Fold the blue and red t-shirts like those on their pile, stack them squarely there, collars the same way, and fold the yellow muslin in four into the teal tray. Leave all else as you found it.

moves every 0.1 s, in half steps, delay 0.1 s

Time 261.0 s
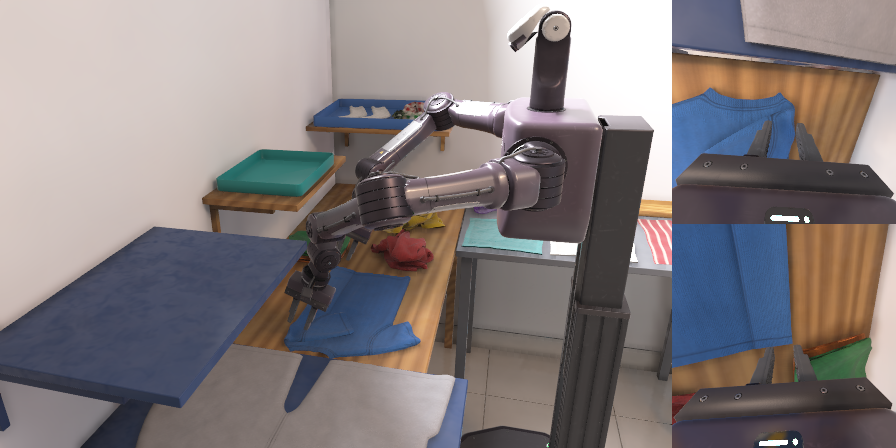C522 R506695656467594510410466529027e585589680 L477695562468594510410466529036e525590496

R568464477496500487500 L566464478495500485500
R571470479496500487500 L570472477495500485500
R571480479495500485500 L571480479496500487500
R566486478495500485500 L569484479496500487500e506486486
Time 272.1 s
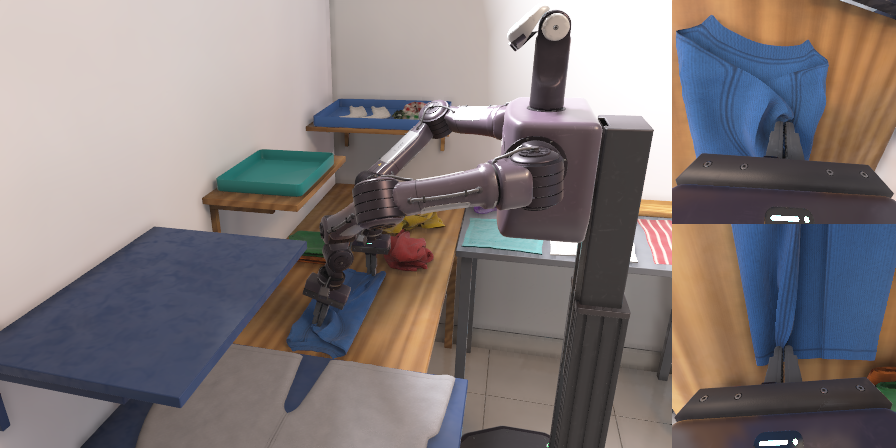C522 R527708648500600500404500529002e581595676 L487707580472596509409471528003e524598514

hold
hold
R501498498500500500525 L504500499500500500524
hold
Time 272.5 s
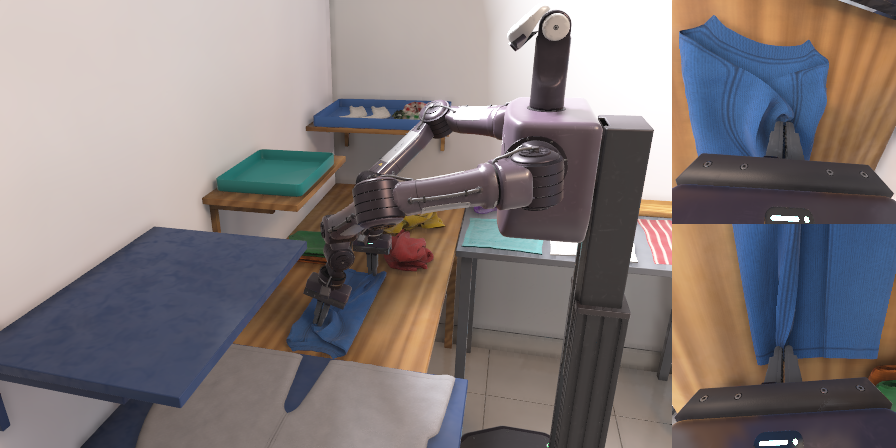C522 R528708648500600500405500530002e581595677 L487707580472596508409471528003e524598514

hold
hold
hold
hold
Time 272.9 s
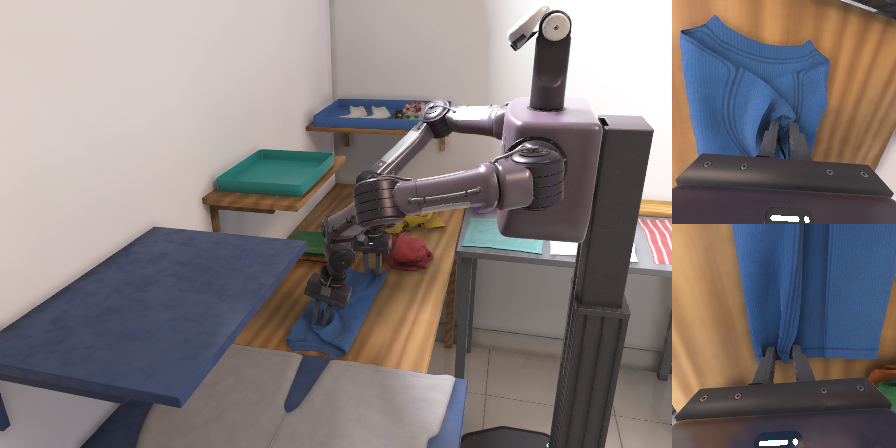C522 R528708648500600500405500530027e581595677 L487707580472596508409471528023e524598514

hold
L501498498
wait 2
R500488500 L502488499
R498476501 L500474500
R498464501501498502500 L499462498
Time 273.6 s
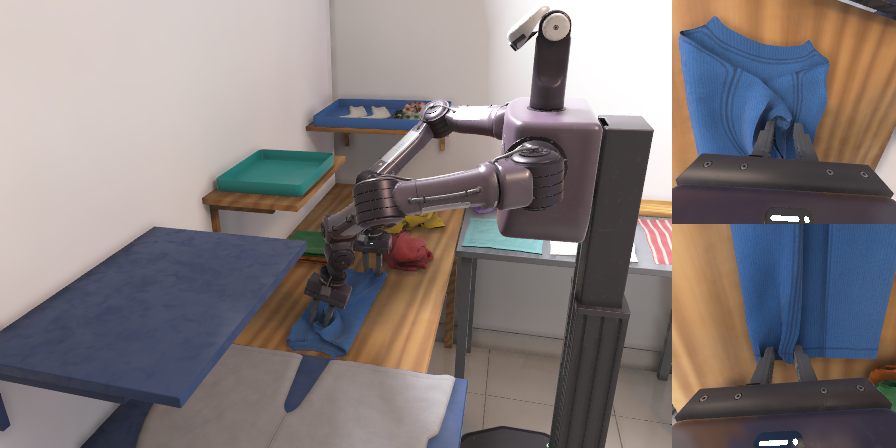C522 R528708648500600500405500530027e581594677 L487706580472596508409471528027e524598514

R498454499501498502505 L503454497501502498505
R502452491 L513450494500502492500
R504452480 L525452486496500487500
R510460465 L544460478495500483500e499472490
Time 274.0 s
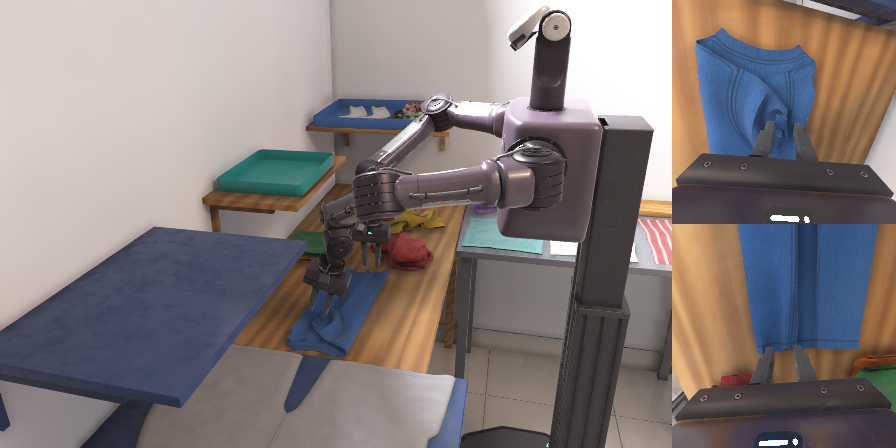C522 R527699648499600500404499530027e583590678 L488697579475596509408473529027e524593510

R513470452 L562470471494500481500
R514484448 L568484469492500480500
R512494448 L562498471492500481500
R509502455e479502479 L556508477495500483500
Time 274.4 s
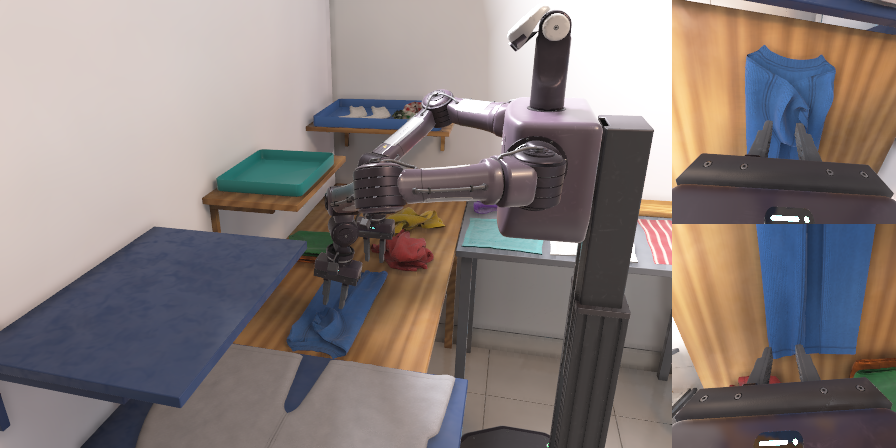C522 R529692639499600500404499530032e582587678 L500690574488599504405487530032e524588506

R507504460e479502479 L550510479496500487500
R505504469 L539510484497500490500
R506504477 L530510489498500492500
R505502490 L517506495
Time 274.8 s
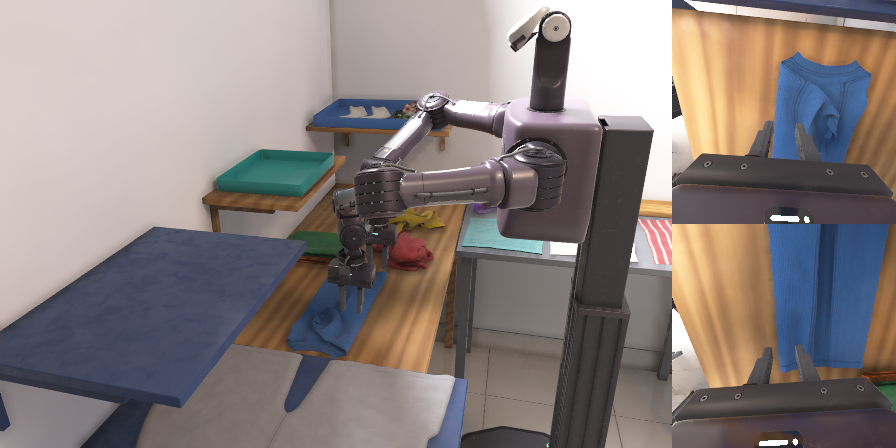C522 R531693629500600501404500530032e577588674 L511693569499600501405499530032e524590504

R503500497
hold
hold
R502504499500500500492 L501506498500500500492
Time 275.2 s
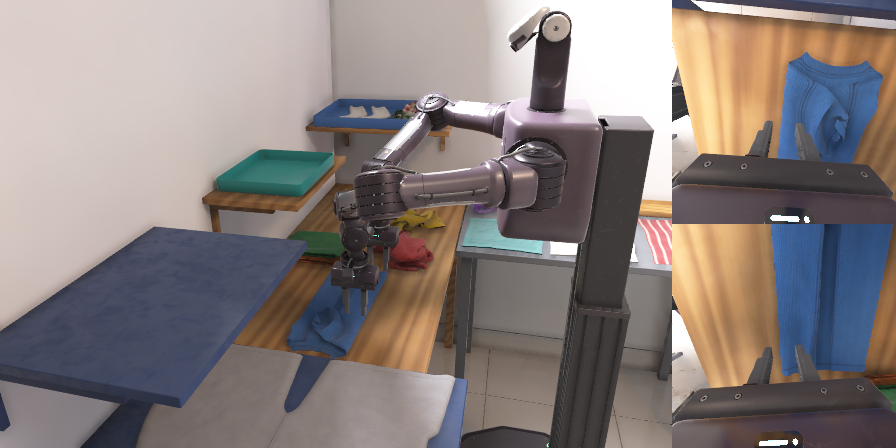C522 R531694629500600500404500530032e577588674 L512693569500600500405500530032e524590504

R502512499 L499512498
R504522499 L500522500
R502530499 L501530502
R502536499 L498536501
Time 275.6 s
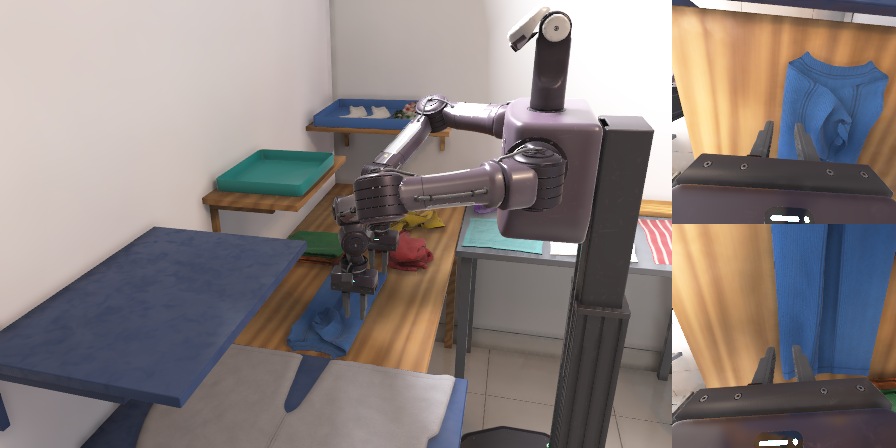C522 R531697629500600501404500530024e577590673 L512697569500600500405500530024e524592504

R502538499 L498538501
R502536499 L498536499e499516523
R502532499 L500532500e500516521
R502524499 L498524501
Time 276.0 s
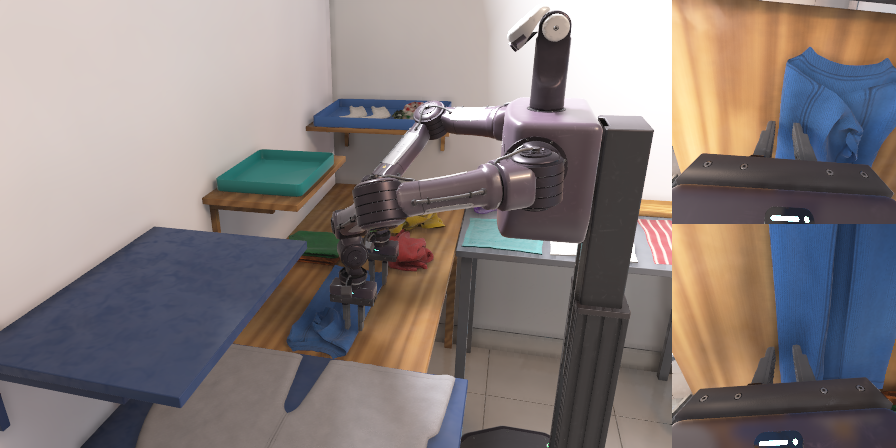C522 R531706629500600501404500530024e576594671 L511706569500600500405500530024e524596507

R504516499 L500518500500498500500
R502506499500502500500
L502500499
hold
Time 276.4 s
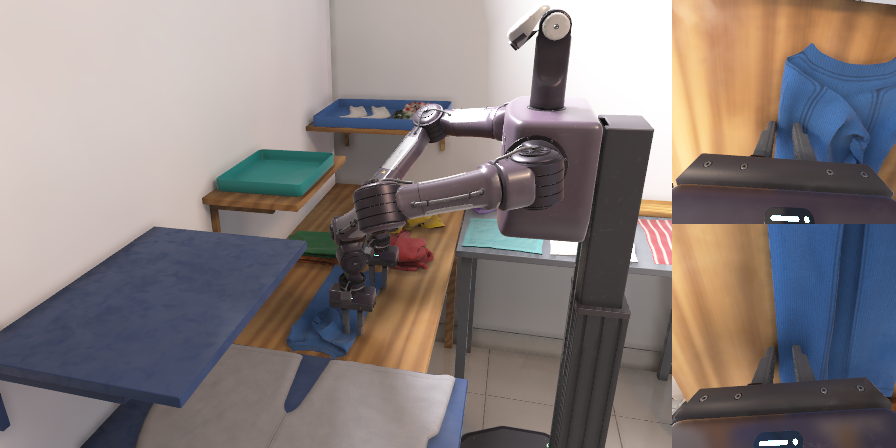C522 R531709629500600500405500530024e575596670 L510709569500600500405500530024e524598509

hold
L502500499
R502500499 L502502499
L502504499
R502500499 L502506499
R502500499 L502506499
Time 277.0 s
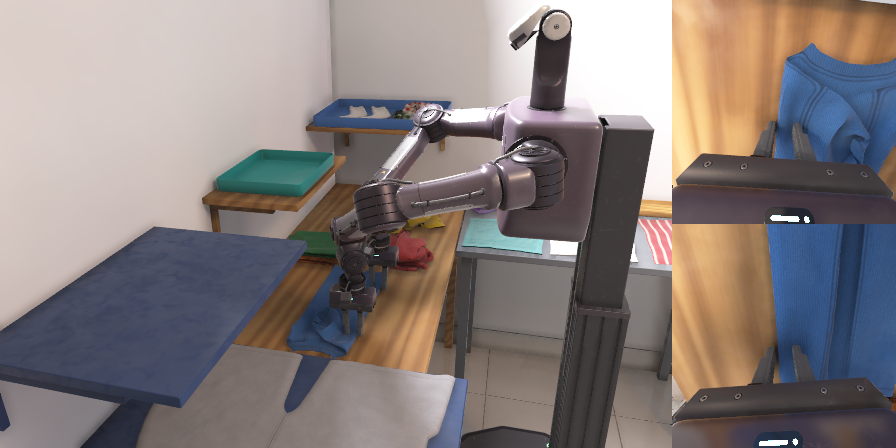C522 R531709629500600500405500530024e575596670 L510709569500600500404500530024e524599509

hold
R500502500
hold
R500500500500500500489 L501504498500500500489
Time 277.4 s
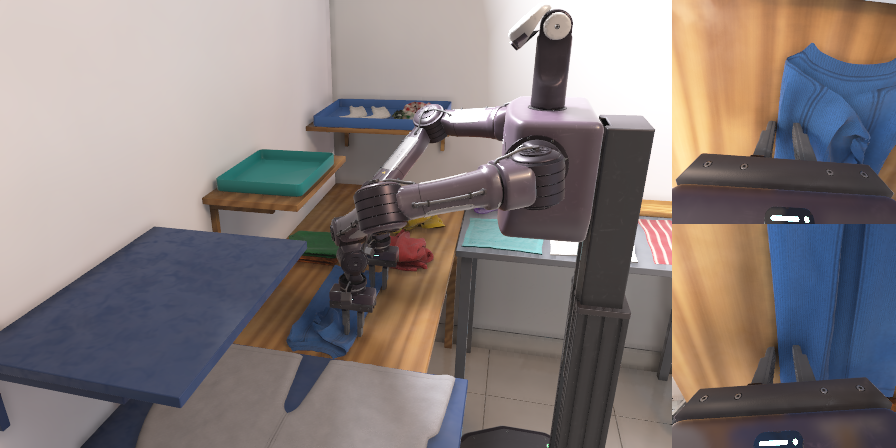C522 R531709629500600500405500530024e575597670 L510709569500600500404500530024e524599509

R498498501 L498504499
R496498501
L498504501
R499500498500500500493 L498504501
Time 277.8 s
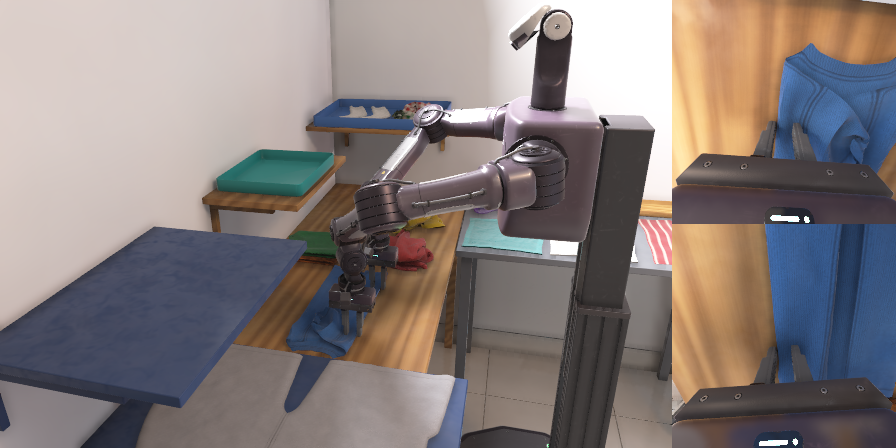C522 R530709629500600500405500530014e575597670 L510709570500600500405500530024e524599509

R498500499500500500493 L500504500499502498493
R496500501 L498504499499500498493
R498502501
hold
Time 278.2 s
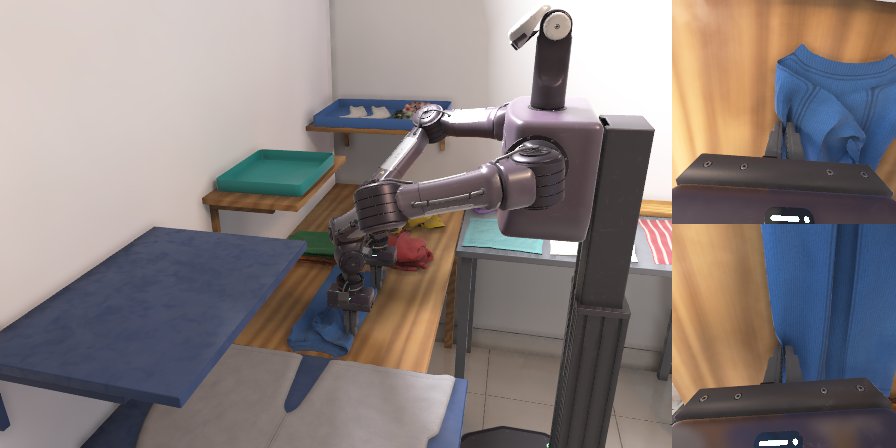C522 R530709629500600500405500530004e574597670 L509709570500600500405500530005e524599510

hold
L501504498
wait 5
R506500500 L505500496
R512496498 L511498495
R519494494500498500500 L519496492499502502500
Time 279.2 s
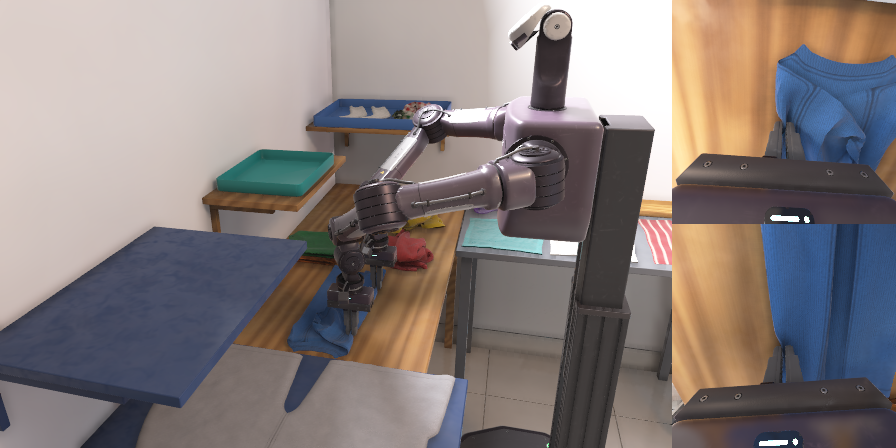C522 R530709629500600500405500530004e574597670 L509709570500600500405500530005e524599510

R526492490 L526492490
R533494490 L532494488
R534496490 L534496488
R536500489 L536500487
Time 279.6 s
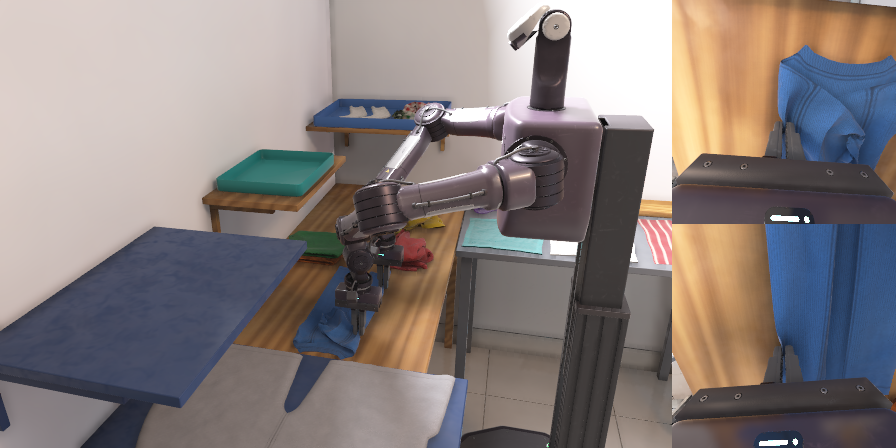C522 R536708627500600500404500530004e576596672 L515708568499600500405499531005e524598507

R534500490 L536500489
R536500489 L536500489
R536500489 L536500489
R538500488 L536500487
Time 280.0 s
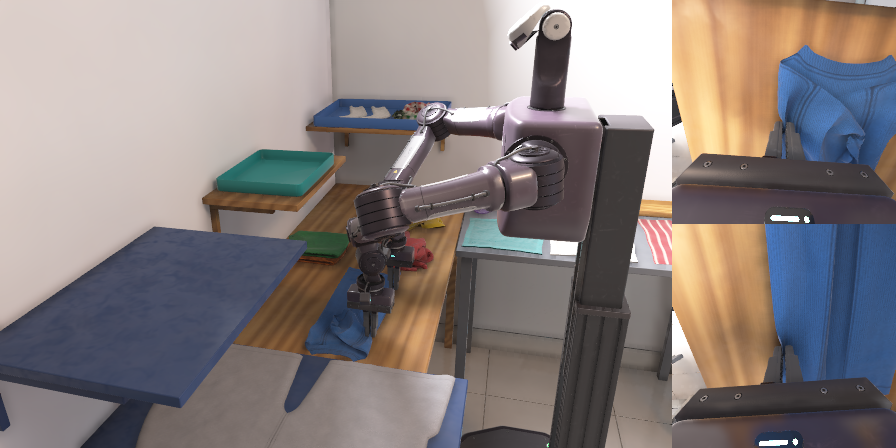C522 R543708625500600500404500529004e578596674 L522708566499600500405499530005e525599504

R538498488 L536498487
R538498488 L536500487
R538500488 L538500488e501502496
R536500489 L538500488e499498498
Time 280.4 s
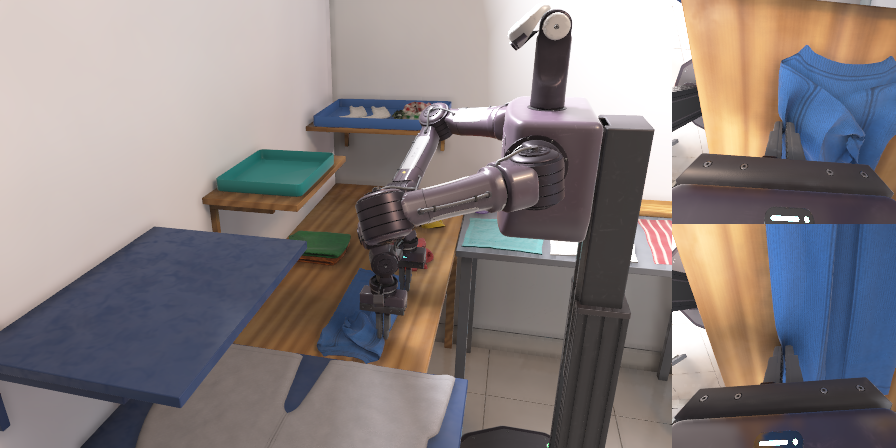C522 R551708622500600500404500530004e580597676 L530708563499600500405499530005e525600501

R538500488 L538500488
R538500488 L538500487
R538500488 L540500486
R534500490 L536500489
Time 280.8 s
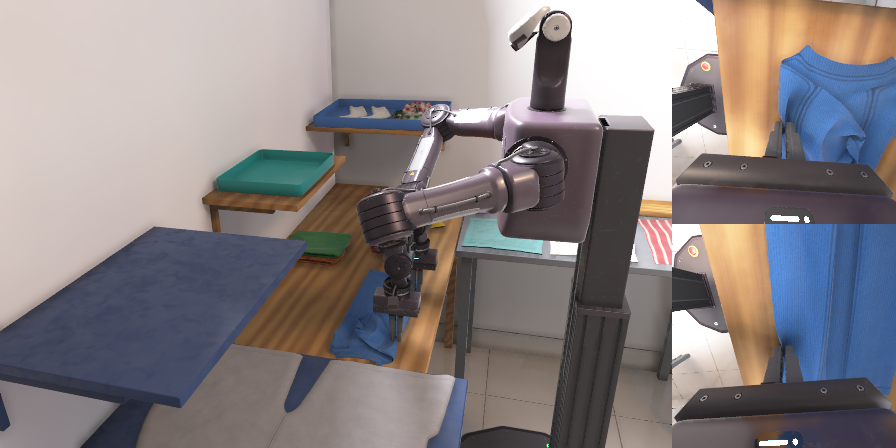C522 R560708620500600500404500529004e582598677 L539708560499600500405499531005e526600499

R531500491 L531502491
R525500492 L522502491
R517500495 L517500495
R510500497 L510500497
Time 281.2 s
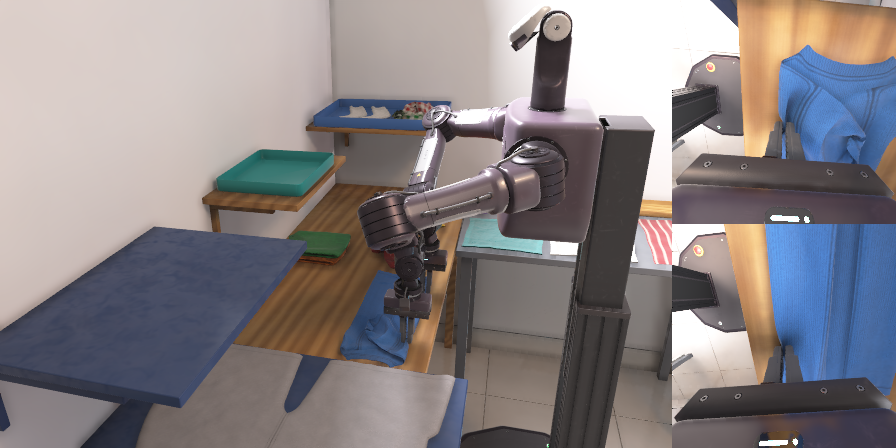C522 R565708618500600500404500529004e583599678 L544709559499600500405499531005e526601498

hold
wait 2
R502500499500500500520 L502498499500500500519
hold
L502500499
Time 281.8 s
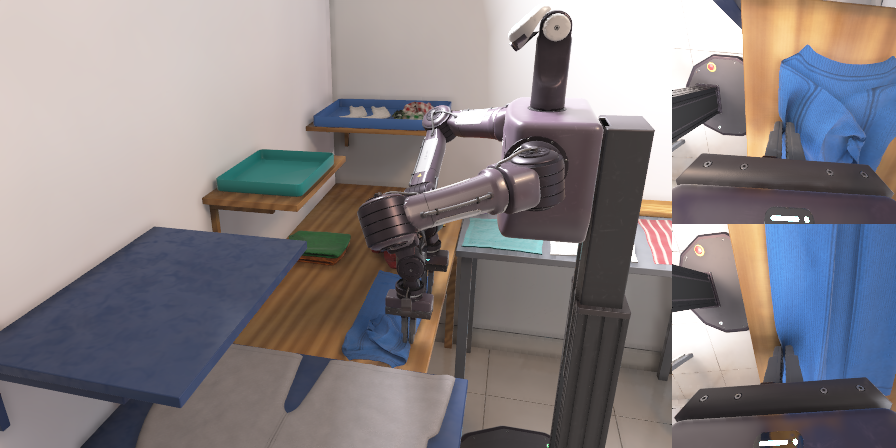C522 R565708618500600500404500530004e583599678 L545709559499600500405499530005e526601498

hold
hold
hold
hold
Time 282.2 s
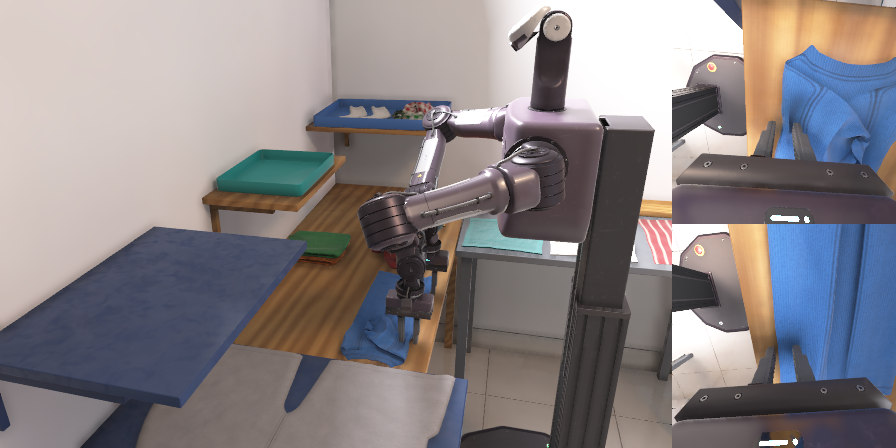C522 R565709618500600500404500530024e583599678 L545709558499600500405500531024e526601498

hold
R501486498 L504488499
R503474497 L504476499
R504462499 L504466499
R504456499500504500506 L506462498499498498506
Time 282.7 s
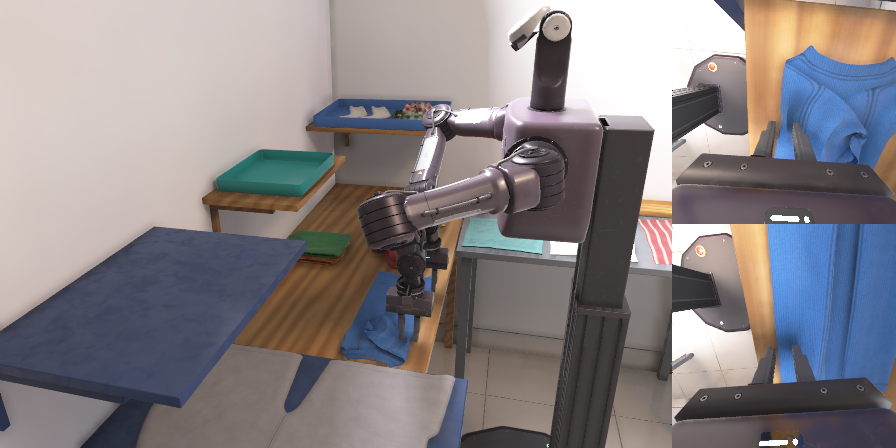C522 R566706618500600500404500530024e583598678 L545706559499600500405499531024e526600497

R503460497498514501500e506478505 L502468501
R501468498500522500500e501482502 L499478504
R499472496500528500500e501488502 L492484507
R499476496500532500500 L486486510
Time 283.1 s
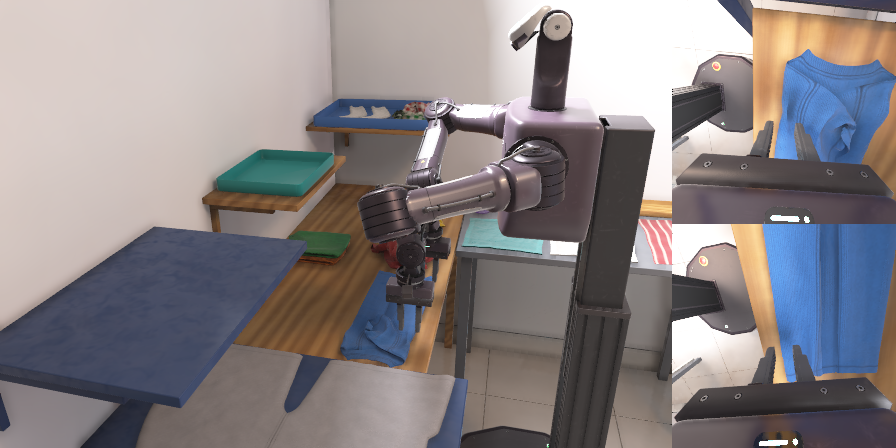C522 R566698617500600500408500538027e585593680 L545700559500600500404500530030e526597496

R499480496500532500500 L481488514
R499482496500532500500 L477490515
R499484496500532500500 L470492517e496490514
R496486495500532500500 L465494521e494488516
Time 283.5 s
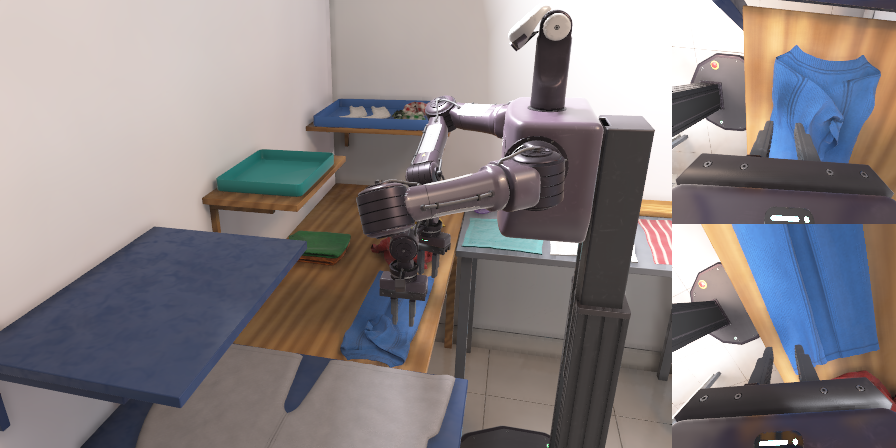C522 R565693617500600499420500560030e585592680 L541697562500600500405500530030e525595498

R494490495500528500500 L463496522
R493494496500524500500 L467496521
R495498497500518500500 L474496516
R499498498500512500500 L482498510
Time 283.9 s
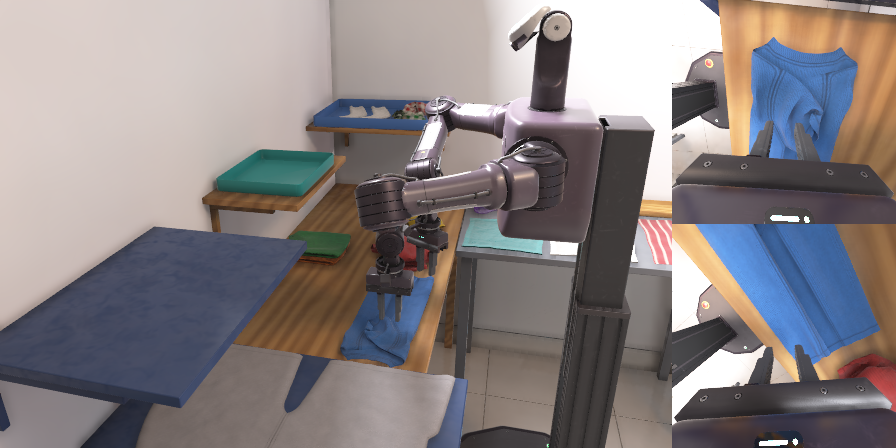C522 R564691616500600499435500576030e585592680 L533696567501600499405501530030e525594502

R501498498500506500500 L493500504
hold
R502500499 L502498499
hold
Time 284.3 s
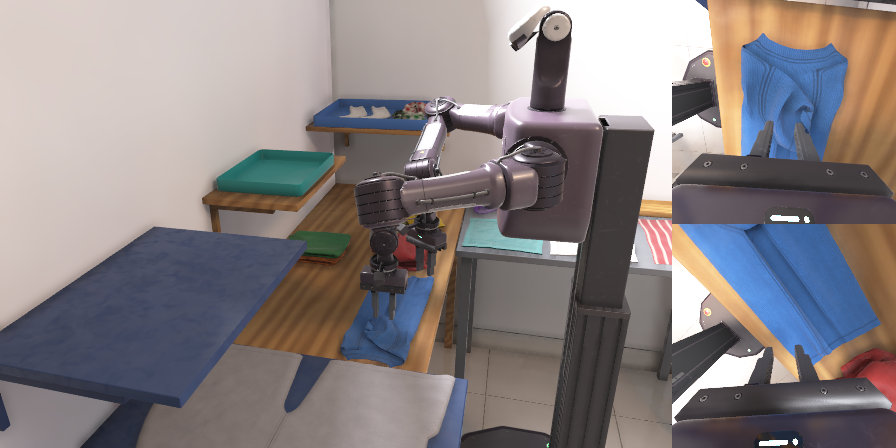C522 R563691616500600499439501579030e585593680 L530696568500600500405500530030e524594503

L501500498500500500470
L502504499
L502510499
L500516500502500501500
L500522500
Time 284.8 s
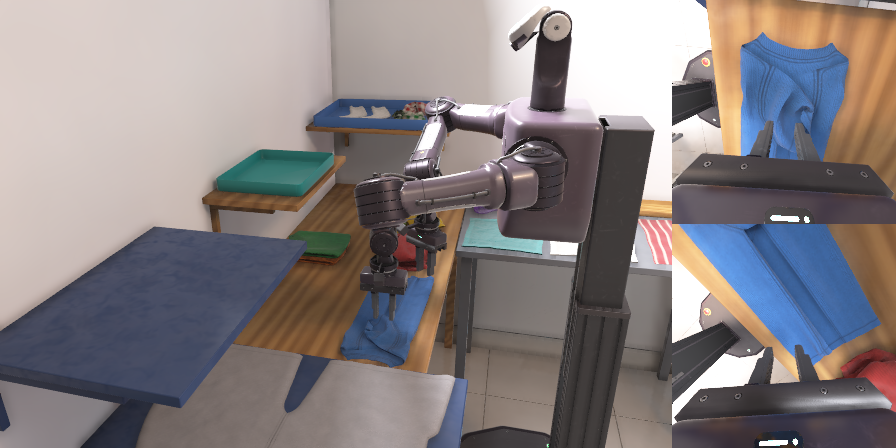C522 R563691616500600499439501579030e585593680 L530697568500600499405501530030e524594503

L498526501
L497530503
L495532504
L492530502
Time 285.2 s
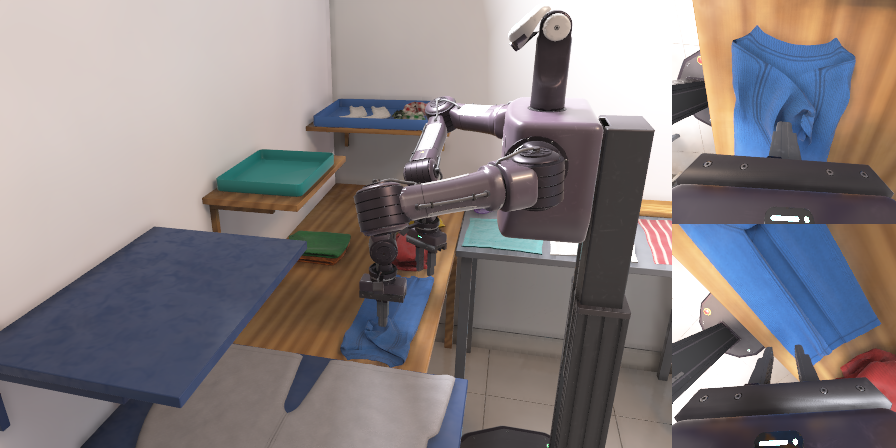C522 R563691616500600499439501579030e585593680 L529703569500600501405500530000e525598504

L487518504
L479506506
L473500508e498496515
L469500507e498494520
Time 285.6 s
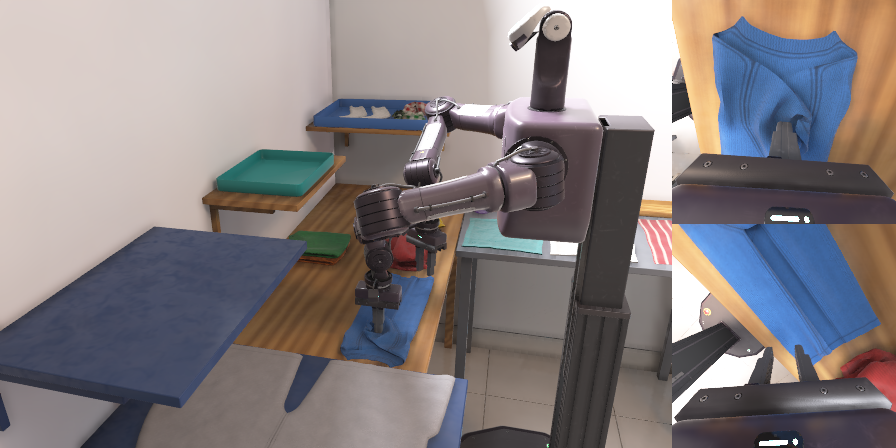C522 R563691616500600499439501579030e585593680 L526708570500600500405500530000e525600506

L465498508
L467498508
L467498508
L467496510
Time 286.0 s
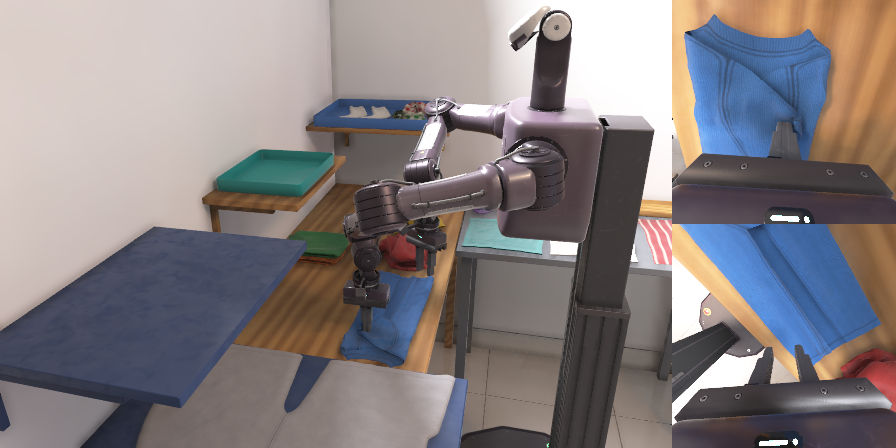C522 R563691616500600499439501579030e585593680 L518708572500600500405500530000e524599509

L471496507
L476496505501502502500
L484492501501508502500
L487484498500512500500
